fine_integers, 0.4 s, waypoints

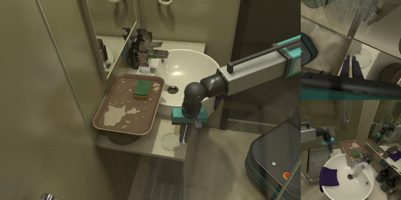R 779 -176 34, 12 -7 -99, 86 -50 14, 9. Camera 1175 358 970, -31 -62 -72, -85 52 -8
77884,-17626,3448,26206,15060,1075,918

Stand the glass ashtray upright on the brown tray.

77674,-17823,16338,26168,15045,1114,0
